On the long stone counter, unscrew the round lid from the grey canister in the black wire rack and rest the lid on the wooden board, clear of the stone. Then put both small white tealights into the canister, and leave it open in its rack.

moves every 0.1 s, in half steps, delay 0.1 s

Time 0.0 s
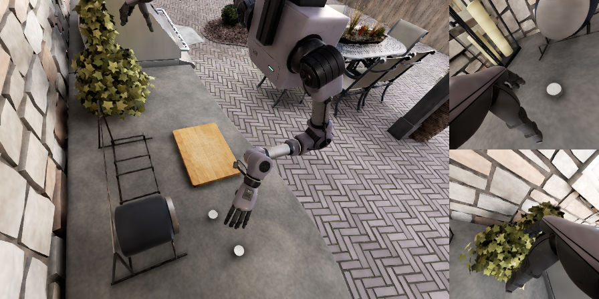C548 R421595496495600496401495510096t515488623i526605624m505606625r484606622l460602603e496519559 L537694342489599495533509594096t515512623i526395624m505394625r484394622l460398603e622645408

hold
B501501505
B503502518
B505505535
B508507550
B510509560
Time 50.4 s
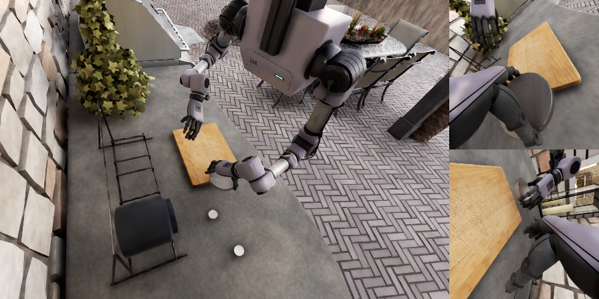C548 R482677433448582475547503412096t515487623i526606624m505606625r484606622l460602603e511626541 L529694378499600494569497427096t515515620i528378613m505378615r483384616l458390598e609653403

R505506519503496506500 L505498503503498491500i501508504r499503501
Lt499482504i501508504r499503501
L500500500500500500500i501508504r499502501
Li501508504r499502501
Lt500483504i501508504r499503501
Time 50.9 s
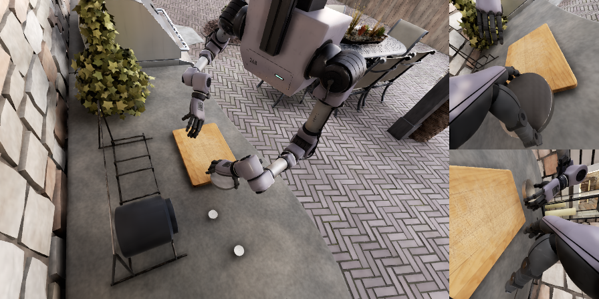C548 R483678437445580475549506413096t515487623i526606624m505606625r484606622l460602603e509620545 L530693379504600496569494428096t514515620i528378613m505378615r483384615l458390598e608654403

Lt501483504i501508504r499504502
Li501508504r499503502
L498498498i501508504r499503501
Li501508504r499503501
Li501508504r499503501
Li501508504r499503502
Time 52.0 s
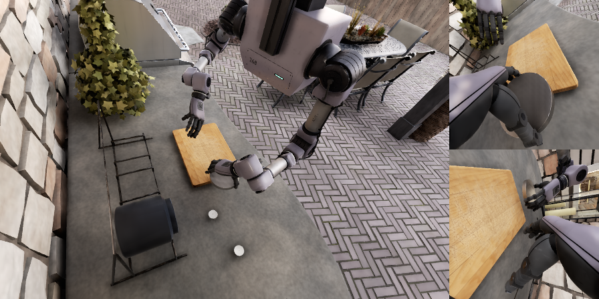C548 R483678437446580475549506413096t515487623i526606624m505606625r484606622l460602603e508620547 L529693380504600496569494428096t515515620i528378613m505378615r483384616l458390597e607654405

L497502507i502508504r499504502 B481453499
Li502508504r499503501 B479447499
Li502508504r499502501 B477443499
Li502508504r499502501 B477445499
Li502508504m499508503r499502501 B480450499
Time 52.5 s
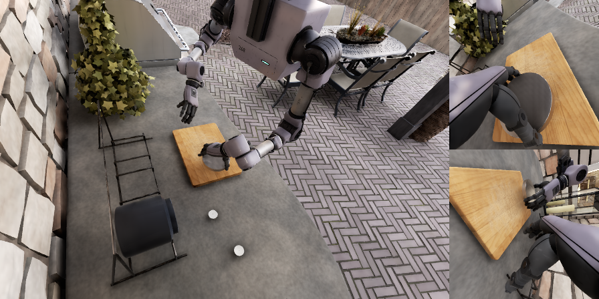C548 R472678463445580475549506413096t515487623i526606624m505606625r484606622l460602603e498620572 L518693406504600496569495428096t515515620i528378613m505378615r483384616l458389597e596654429

Lt501482505i502508504m499508503r499502501 B483459499
Li502508504m499508503r499502501 B487469499
Li502508504m499508502r499502501 B493482500
Lt501482504i502508504m499508502r499502500
L501498494i502508504m499508502r499502500
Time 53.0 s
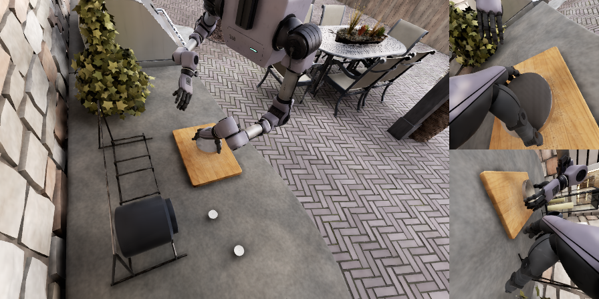C548 R464678485445580475549506413096t515487623i526606624m505606625r484606622l460602603e491620592 L510694427504600496569495428096t515515620i528378613m505378616r483383616l458389597e588654450

Li502508504m499508502r499503501
Li502508504m499508502r499504502
Li502508504r499504502
Li502508504r499503501
Lt500482504i502508504r498502501
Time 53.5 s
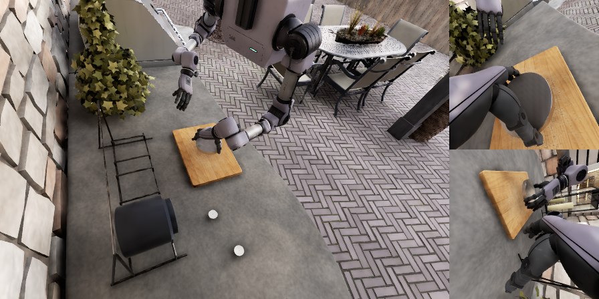C548 R464678483445580475549506413096t515487623i526606624m505606625r484606622l460602603e491620592 L510693426504600496569494428096t515515620i528378613m505378616r483384616l458389597e588654449

Li502508504r498502501
Li502508504r499503501
Li502508504m499508503r499503501
Li502508504m499508503r499503501
Li502508504r499503501
Li502508504m499508502r499503501
Lt499482504i502508504m499508502r499503501
Li502508504r499503501
Li502508504r499503501
Lt500482504i502508504r499504501
Li502508504r499504502
Li502508504r498503501
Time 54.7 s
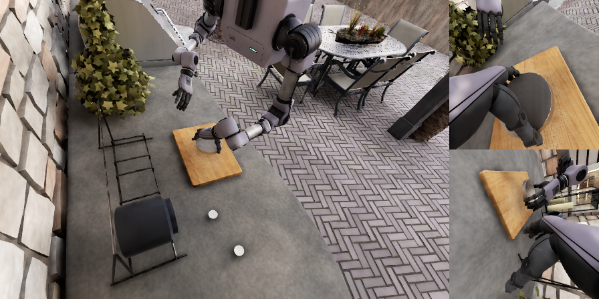C548 R464678484445580475549506413096t515487623i526606624m505606625r484606622l460602603e491620592 L510693426504600496569494428096t515515620i528378613m505378616r483384616l458389597e588654450

Li502508504m499508502r498503501
Li502508504m499508502r498503501
Li502508504m499508502r498503501
Lt501482504i503508504r498503501
Li503508504m499508503r498503501
L502512500i503508504m499508503r498503501
L504532499i503508504r498503501
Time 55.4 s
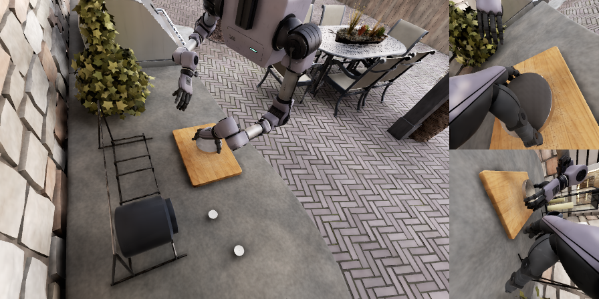C548 R464678483445580475549506413096t515487623i526606624m505606625r484606622l460602603e491620592 L510694426504600496569494428096t515515620i528378613m505378616r483384615l458389597e588654450

L504540501i503508504m499508502r498503501
L502532502i503508504m499508502r498503501
L500526500i503508504m499508502r498503501
L500520500i503508504m499508502r498503501
L500512500i503508504m499508502r498503501
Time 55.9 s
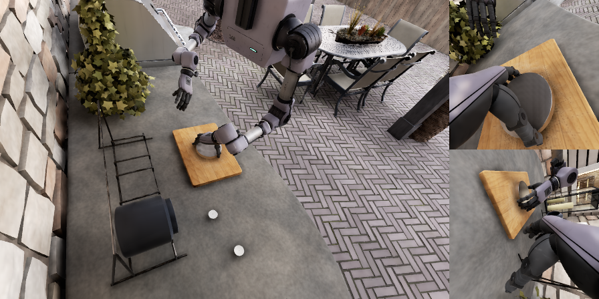C548 R464678484445580475549506413096t515487623i526606624m505606625r484606622l460602603e491620592 L511702426504600496569494428096t515515620i528378613m505378616r483384615l458389597e589653450

L500506500t500482504i503508504m499508503r498503501
Li503508504m499508503r498503501
Li503508504m499508503r498503501
Li503508504m499508503r498503501
Li503508504m499508503r498503501
Li503508504m499508503r498503501
Li503508504m499509503r498503501
Li503508504m499509503r498503501
Lt500483504i503508504m499509503r498503501
Li503508504m499509503r498503501
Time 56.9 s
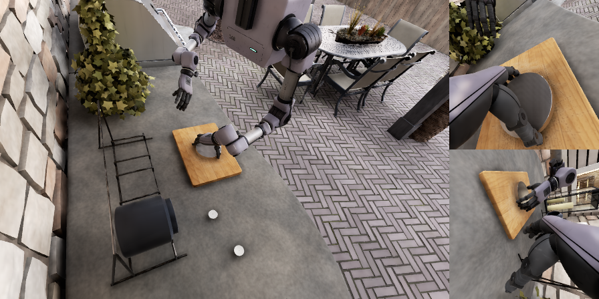C548 R464678483445580475549506413096t515487623i526606624m505606625r484606622l460602603e491620592 L511703426503600497569496428096t515515620i528378613m505378615r483384615l458389597e590653450

Li503508504m499509503r498503501
Li503507503m499509503r498503501
Li503507503m499509503r498503501
Li503507504m499509503r498503501
Li503507504m499509503r498503501
Li503508504m499509503r498503501
Li503508504m499509503r498503501
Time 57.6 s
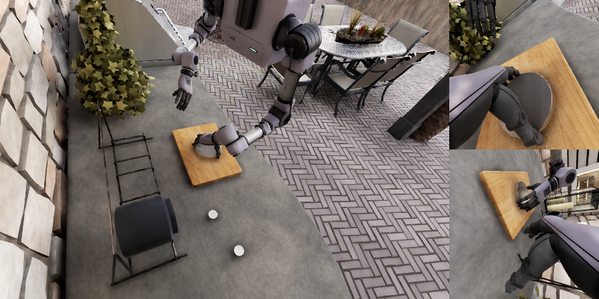C548 R464678483445580475549506413096t515487623i526606624m505606625r484606622l460602603e491620592 L511703426503600497569496428096t515515620i528378613m505378615r483384615l458389597e590653450

Li503508503m499509503r498503501
Li503507503m499509503r498503501
Li503507503m499509503r498503501
Li503507504m499509503r498503501
Li503507504m499509503r498503501
Li503507504m499509503r498503501
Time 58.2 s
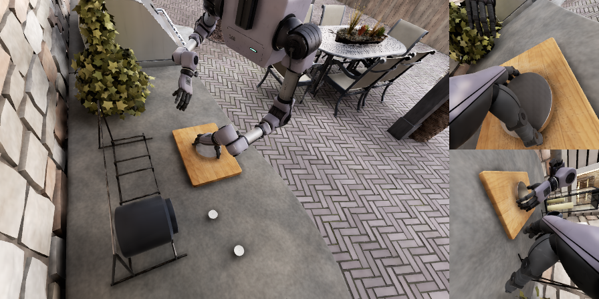C548 R464678483445580475549506413096t515487623i526606624m505606625r484606622l460602603e491620592 L511703426503600497569496428096t515515620i528378612m505378615r483384615l458389597e590653450

Li503507503m499509503r498503501
Lt500491503i502504502m500505502r499501501
L500502500t500499500i500501500m500501500r500501500l500499500
L500500500t500501500i500499500m500499500r500500499
Li500499499m500499499r500499499l500499499
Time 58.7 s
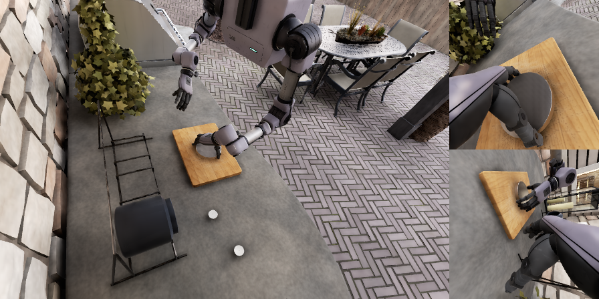C548 R464678483445580475549506413096t515487623i526606624m505606625r484606622l460602603e491620592 L511703426503600497569495428096t515516619i528377612m505377614r483384615l458389597e590653450

L500498500t500500501i500499499m500499499r500498499
Lt500500501i500499499m500499499r500498499l500498499
L500482500500500500500t500504499i501495496m500495496r500495497l499496497
L500452502500500502500t500512492i501492493m500491492r499492494l499494494
L495434505504502512500t501517489r499490492l498493493
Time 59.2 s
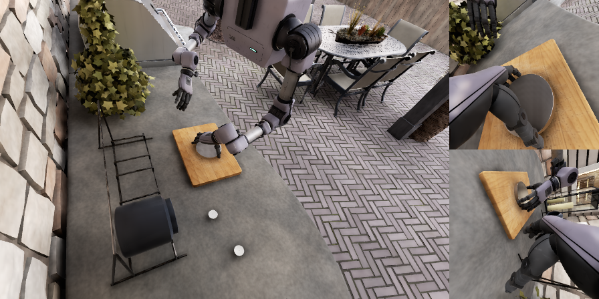C548 R464678484445580475549506413096t515487623i526606624m505606625r484606622l460602603e490620592 L511700426503600496569495428096t515520619i528372609m505373611r482379612l458386594e589653450

L484442515509506533500i500497497r499492493l498491490
L477454520514506548500t500511491r499493494l498493492
L478466516515498556500l499496495
L480470501515488558500l499497496
L485470484515478556500t500501499
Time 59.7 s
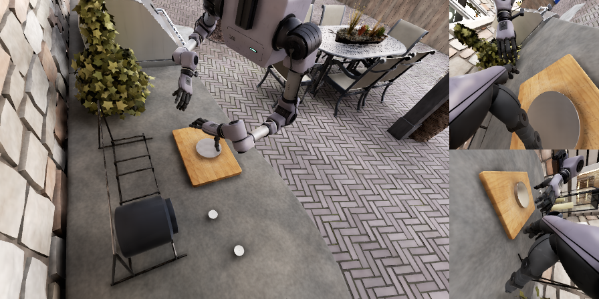C548 R464678483445580475549506413096t515487623i526606624m505606625r484606622l460602603e490620592 L504686430466594506564527428096t515537607i529368604m505367605r481367602l455376584e597652451

L490470465514468550500
L500472447513458543500
L511478431514450536500
L521486418514444526500
L527496413515442518500
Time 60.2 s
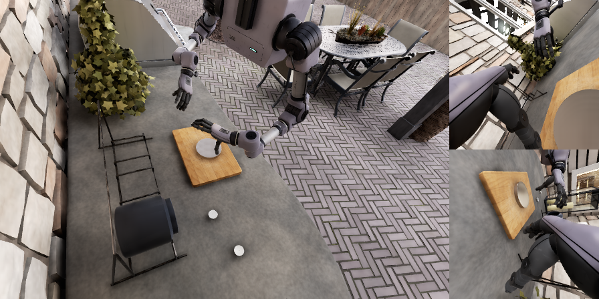C548 R464678484446580475549506413096t515487623i526606624m505606625r484606622l460602603e490620592 L503677416431572498566562458096t515538607i529368604m505367605r481367602l455375581e610648454

L534504408518440511500
L540510409521440505500
L542514410523440502500
L541516413527440502500
L538516419529442502500
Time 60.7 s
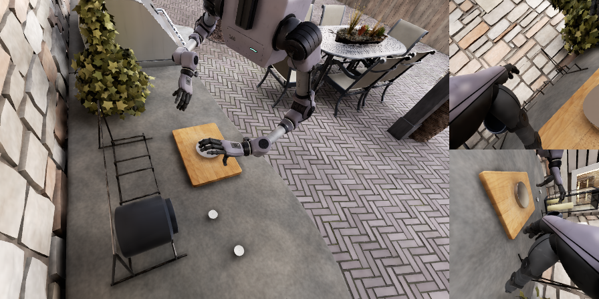C548 R464678483445580475549506413096t515487623i526606624m505606625r484606622l460602603e490620592 L513678391433570475570571509096t515538607i529368604m505367605r481367602l455374581e617645457

L534514420531444501500
L530512420533444503500
L523508428531450503500
L514506445525460504500
L509504454519468503500
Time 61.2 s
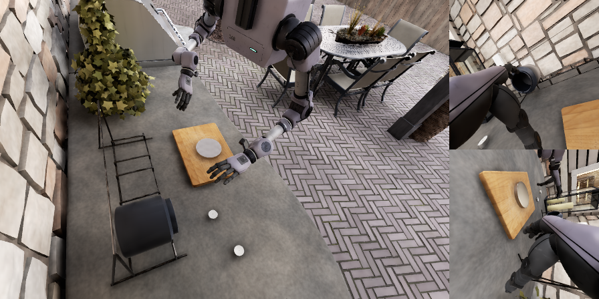C548 R464678484445580475549506413096t515487623i526606624m505606625r484606622l460602603e490620592 L521681371444577468552562559096t515538607i529368604m505367605r481367602l455374581e615645457

L508504460517472503500e491506481
L510498460515472504500e484508488
L505498469513478504500e467512509
L499502480512484502500
L499504482510484500500
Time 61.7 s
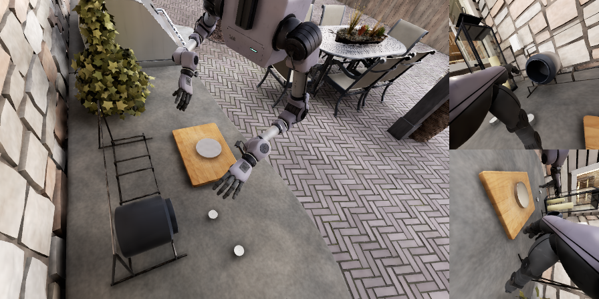C548 R464678483445580475549506413096t515487623i526606624m505606625r484606622l460602603e490620592 L523682362448579467533554577096t515538607i529368604m505367605r481367602l455374581e610648455

L502500477510482500500
L502502477511484502500
L501502469517478503500
L503506453527464506500
L499506443533456507500
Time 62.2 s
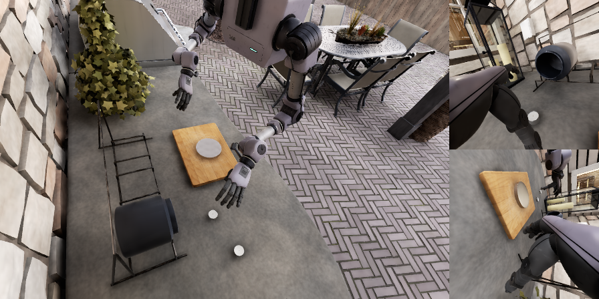C548 R464678484445580475549506413096t515487623i526606624m505606625r484606622l460602603e490620592 L523683354452582469516543589096t515538607i529368604m505367605r481367602l455374581e604650453

L498510448537456502500
L499512458536460500500
L497512468534468499500
L495512479532474497500
L494510487528480496500
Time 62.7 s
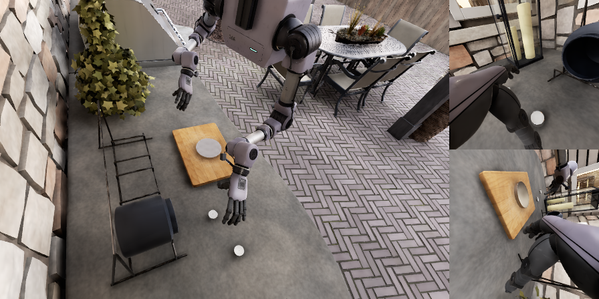C548 R464678483445580475549506413096t515487623i526606624m505606625r484606622l460602603e490620592 L523686343459589482482511598096t515538607i529368604m505367605r481367602l455374581e590654441

L493508493525484494500
L495506497521488495500
L496502499515492496500
L498502498
hold
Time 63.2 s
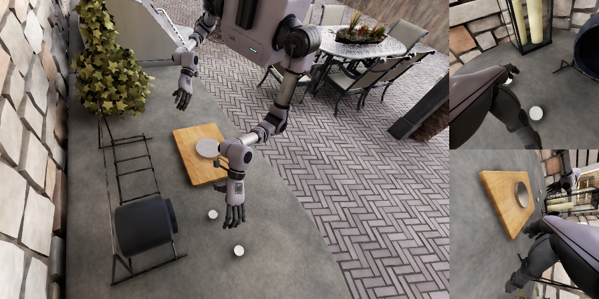C548 R464678483445580475549506413096t515487623i526606624m505606625r484606622l460602603e490620592 L522687342464593495470494595096t515538607i529368604m505367605r481367602l455374581e581654434

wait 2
Li500500501
Lt500497503i499505506m500511505r500503502l500500501
Lt500489509i498513513m500546508r503532512l503511512
Lt500482513i498520516m500577488r507574500l510547524
Lt500479512i498520513m500570466r507580472l516578502
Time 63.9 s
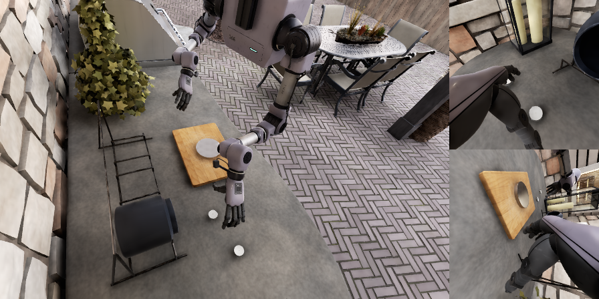C548 R464678483445580475549506413096t515487623i526606624m505606625r484606622l460602603e490620592 L522688342464593495470494595096t515534611i528373611m505386612r482377608l456378585e581654433

Li498516508r504553455l514570466
Lm500511482r501518468l507536459
Lt500497501m500502493r500504485l501508477
Lm500502495
Lr500501497l500500496
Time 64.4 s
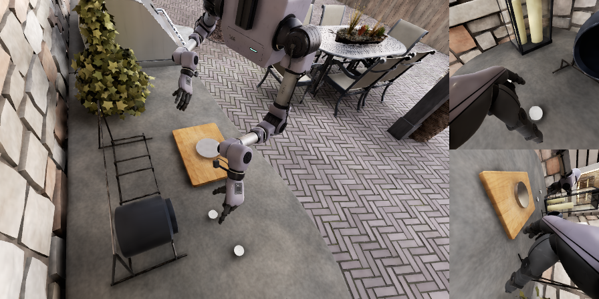C548 R464678483445580475549506413096t515487623i526606624m505606625r484606622l460602603e490620592 L522688342464593495470494595072t515512623i526395625m505455577r489459569l473463564e581654433

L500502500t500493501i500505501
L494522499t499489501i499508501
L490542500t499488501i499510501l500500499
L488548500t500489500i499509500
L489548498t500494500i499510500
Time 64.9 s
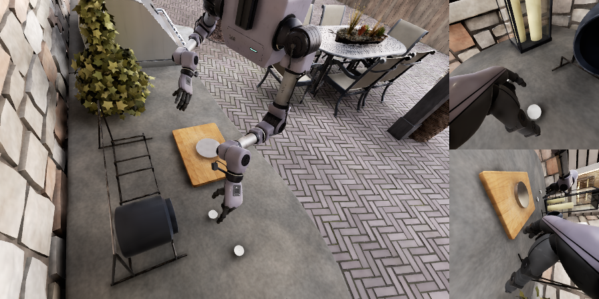C548 R464678483445580475549506413096t515487623i526606624m505606625r484606622l460602603e490620592 L521693342464593495470493595056t515502624i525404626m505457574r489460566l473463560e580654434

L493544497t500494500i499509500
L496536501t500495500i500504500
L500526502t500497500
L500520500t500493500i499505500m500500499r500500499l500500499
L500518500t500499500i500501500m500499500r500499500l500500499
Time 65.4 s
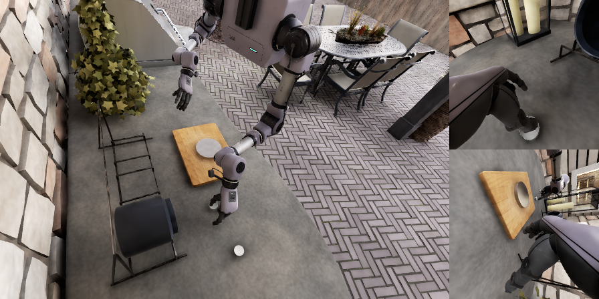C548 R464678484445580475549506413096t515487623i526606624m505606625r484606622l460602603e490620592 L519703342464593495470494595042t515492624i524414626m505457574r489460566l473463560e578654434

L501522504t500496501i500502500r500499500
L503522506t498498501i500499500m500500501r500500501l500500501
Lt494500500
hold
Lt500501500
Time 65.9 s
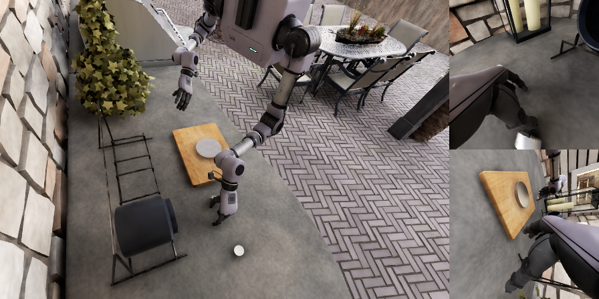C548 R464678484445580475549506413096t515487623i526606624m505606625r484606622l460602603e490621592 L519706342464593496470493595039t515490625i524417626m505456574r489460566l473463560e577654434

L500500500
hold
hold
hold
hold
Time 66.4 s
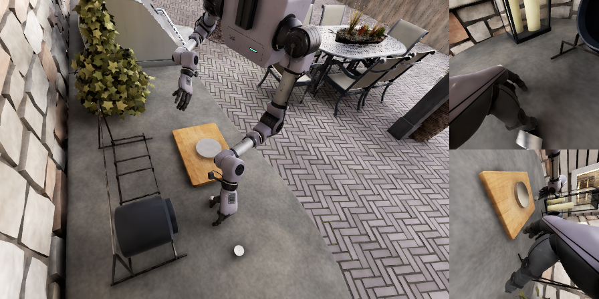C548 R464678483445580475549506413096t515487623i526606624m505606625r484606622l460602603e490620592 L519706342464593495470494595040t515491625i524417626m505457575r489460566l473463560e577654434

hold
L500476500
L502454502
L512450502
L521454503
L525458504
